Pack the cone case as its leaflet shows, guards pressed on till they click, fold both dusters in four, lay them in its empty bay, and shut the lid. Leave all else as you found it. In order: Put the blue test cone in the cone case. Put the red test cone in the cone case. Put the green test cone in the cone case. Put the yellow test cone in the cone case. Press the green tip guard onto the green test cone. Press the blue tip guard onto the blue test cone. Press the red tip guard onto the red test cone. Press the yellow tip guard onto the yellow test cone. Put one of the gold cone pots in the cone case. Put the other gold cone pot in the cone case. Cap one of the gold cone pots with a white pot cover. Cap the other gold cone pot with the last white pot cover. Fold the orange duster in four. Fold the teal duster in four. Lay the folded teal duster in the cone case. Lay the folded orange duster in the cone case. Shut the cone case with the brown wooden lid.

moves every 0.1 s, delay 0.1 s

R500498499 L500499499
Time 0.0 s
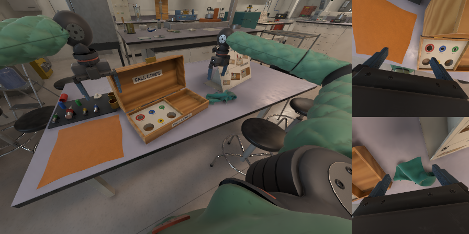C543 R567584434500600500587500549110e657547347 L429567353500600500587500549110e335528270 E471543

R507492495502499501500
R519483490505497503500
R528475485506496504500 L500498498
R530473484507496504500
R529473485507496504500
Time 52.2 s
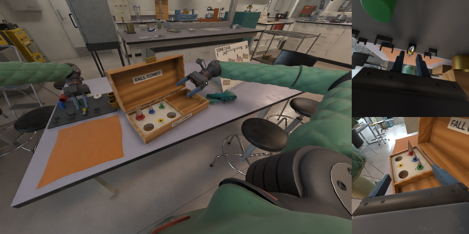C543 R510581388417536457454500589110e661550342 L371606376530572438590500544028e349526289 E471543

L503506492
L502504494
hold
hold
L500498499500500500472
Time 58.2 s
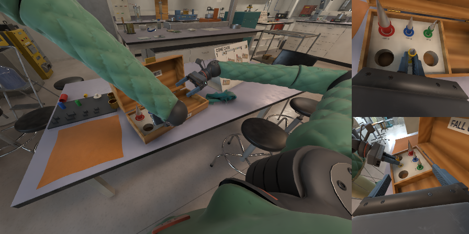C543 R509581388417536457454500589110e660550343 L482601356464569563587501549012e419469302 E471543

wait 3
L500499499
L500500499
L500501499
L500501499
L500501499
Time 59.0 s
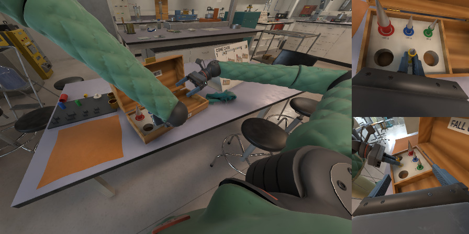C543 R509581388417536457454500589110e659550343 L482602356464569563587501549012e419469303 E471543

hold
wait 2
L499500498
L500501498
L500502499
L500502499
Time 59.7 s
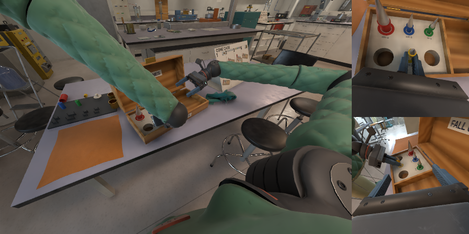C543 R509581388417536457454500589110e660550343 L482603356464569563587501549012e420470304 E471543

L499502499
L500502498
hold
L500499499
hold
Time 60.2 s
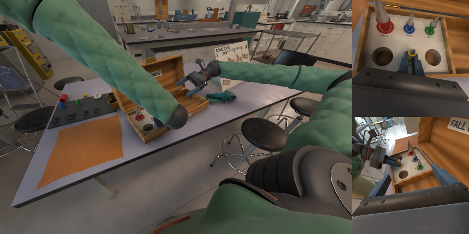C543 R509581388417536457454500589110e659550343 L482604356464569563587501549012e420471305 E471543

hold
L500499498500500500517
hold
hold
L499498499
hold
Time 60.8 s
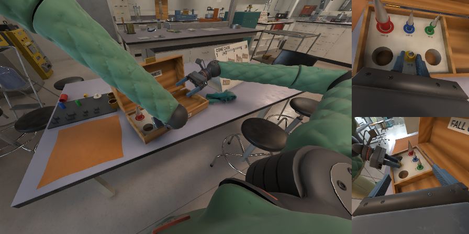C543 R509581388417536457454500589110e659550343 L482604356464569563587501549029e420471305 E471543

hold
hold
hold
L501487496e500494495
L500474493500500499503e496485486
L495462489e486478477
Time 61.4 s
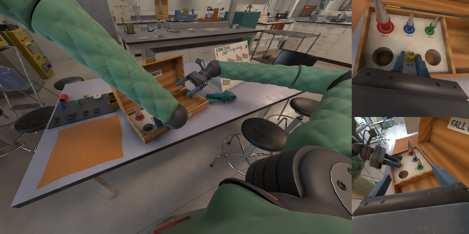C543 R509581388417536457454500589110e660550343 L482601355464569563587501549029e419467301 E471543

L487460486498500499511e475478473
L472468486496500498500e460483470
L459480487493500496507e449491470
L453489488492500496500e445499471
L451492488492500496507e445502469
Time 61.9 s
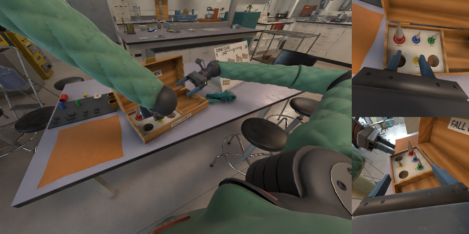C543 R509581388417536457454500589110e659550343 L469587349468575558587500548047e397459284 E471543

L451494488493499496500e446505468
L451493489493499496504e448507466
L451494493493500496500e452509466
L450495496493500497500e454511466
L449495500494500497500e458513468
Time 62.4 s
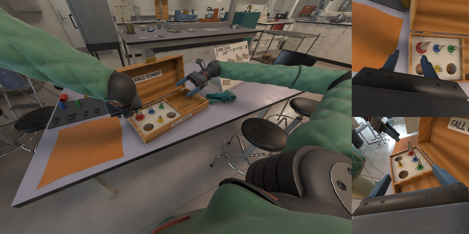C543 R509581388417536457454500589110e660550343 L445584344474584548587500549058e371462264 E471543

L449496502494500497500e461514469
L450496505495500497500e463518473
L450497506495500497503e454534476
L450497507495499498500e454540479
L449498507495499498500e454547479
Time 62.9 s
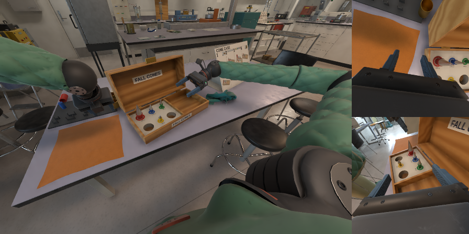C543 R509581389417536457454500589110e660550343 L419583347478589539588500548061e348474247 E471543

L450497509495500498500e464539481
L451498511496500497500e475528484
L453498515496500498500e485518491
L454500519496500498500e487520497
L457502524497500498500e484532505
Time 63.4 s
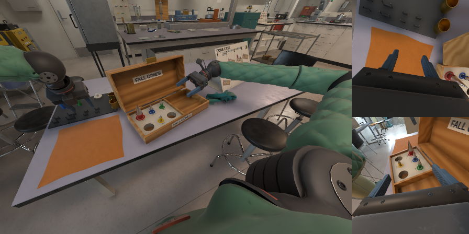C543 R510581389417536457454500589110e661550343 L394582353482593531588500548061e336488238 E471543

L457504528497499499500e486533511
L461506531498499499500e494525518
L464505534498500499500e500516522
L467505535499500499500e503514525
L466505536499500499500e504514527
